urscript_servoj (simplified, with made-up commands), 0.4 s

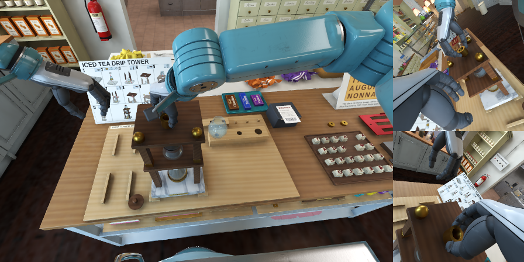R joints 102 19 -94 114 61 -71 72, 427 36 1119, 1 2 -100, 87 50 2, 27, tips 15 27 124, 24 68 125, 6 68 125. L joints 95 60 -86 99 114 -65 -40, 466 231 1123, 0 0 -100, -26 97 0, 36, tips 16 -21 124, 24 -72 125, 6 -72 125. Torso joints 391. Base. Camera 118 -7 1442, 63 -6 -78, -10 -100 0
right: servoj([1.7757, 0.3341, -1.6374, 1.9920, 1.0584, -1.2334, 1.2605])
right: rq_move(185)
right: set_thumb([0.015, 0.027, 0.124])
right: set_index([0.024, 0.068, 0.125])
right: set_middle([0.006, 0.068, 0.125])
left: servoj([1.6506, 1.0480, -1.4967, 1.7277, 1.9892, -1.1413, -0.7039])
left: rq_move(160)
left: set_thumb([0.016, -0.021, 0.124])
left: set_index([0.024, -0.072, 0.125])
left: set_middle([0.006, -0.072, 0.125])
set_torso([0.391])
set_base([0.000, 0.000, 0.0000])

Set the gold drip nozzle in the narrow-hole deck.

right: servoj([1.7689, 0.3326, -1.6601, 1.9934, 1.0376, -1.2172, 1.2740])
right: rq_move(223)
right: set_thumb([0.015, 0.043, 0.120])
right: set_index([0.023, 0.060, 0.123])
right: set_middle([0.006, 0.061, 0.122])
left: servoj([1.6488, 1.0479, -1.4975, 1.7275, 1.9886, -1.1396, -0.7049])
left: rq_move(161)
set_torso([0.392])
